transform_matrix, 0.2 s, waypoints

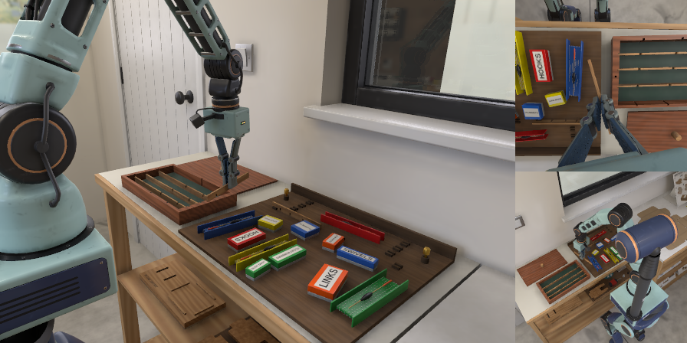R 470 124 98, 5 1 -100, -27 96 0, 3. Base. Camera -46 -588 433, 61 72 -34, 76 -65 1
matrix: -0.961 -0.270 0.054 0.470 -0.269 0.963 0.011 0.124 -0.055 -0.004 -0.998 0.098; gripper: 0.003
base: 0.000 0.000 0.000

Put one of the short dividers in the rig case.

matrix: -0.990 -0.129 0.065 0.457 -0.129 0.992 0.006 0.164 -0.065 -0.002 -0.998 0.097; gripper: 0.000
